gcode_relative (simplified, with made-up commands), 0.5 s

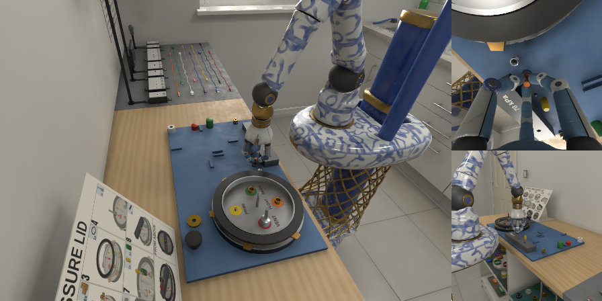R 394 88 45, 1 1 -100, 52 -86 0, 8, tips 0 -12 146, 10 6 146, -11 6 146. Base. Camera 675 701 639, -20 -74 -64, -97 25 3

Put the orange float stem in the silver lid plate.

G91 G1 X-0.1 Y0.3 Z19.2 A0.0 B0.0 C0.0 S0.0
